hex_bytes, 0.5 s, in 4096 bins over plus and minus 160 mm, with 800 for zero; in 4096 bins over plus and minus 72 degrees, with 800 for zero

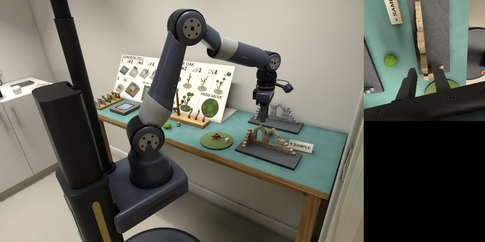R 298 449 864, 2 100 -1, -48 0 -88, 30. Base. Camera 598, -3 46 89, 100 7 0

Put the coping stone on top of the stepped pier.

23E73B7EA82F86650DB97800800800
